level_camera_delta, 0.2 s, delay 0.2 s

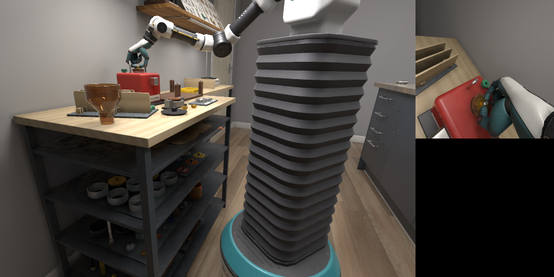R -338 17 1082, 0 100 0, -100 0 -6, 4, tips 18 32 106, 19 60 108, 6 43 70, -10 40 62, -21 40 55. Base. Camera 1025, 1 32 95, 100 -2 0

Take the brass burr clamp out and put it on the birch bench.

R501470500500500500496t502518490i503482489m500500496r500500496l500500497 B500500500
